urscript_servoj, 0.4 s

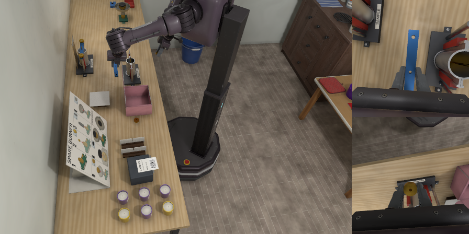R joints 75 31 -122 120 -38 -46 -54, 330 -34 963, 31 24 -92, -56 83 2, 28. L joints 68 42 -104 88 -42 -22 -101, 518 178 922, 29 -11 -95, -74 -66 -15, 22. Torso joints 928. Base. Camera -377 1257 2105, 24 -59 -77, -88 -47 9
servoj([1.3053, 0.5481, -2.1265, 2.0965, -0.6594, -0.7964, -0.9398]) # right
rq_move(189) # right
servoj([1.1821, 0.7411, -1.8203, 1.5405, -0.7331, -0.3824, -1.7699]) # left
rq_move(205) # left
set_torso([0.928])
set_base([0.000, 0.000, 0.0000])

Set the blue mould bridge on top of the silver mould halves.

servoj([1.3059, 0.5488, -2.1262, 2.0951, -0.6590, -0.7940, -0.9410]) # right
rq_move(212) # right
servoj([1.2985, 0.7597, -1.7818, 1.7221, -0.9079, -0.4346, -1.6147]) # left
rq_move(255) # left
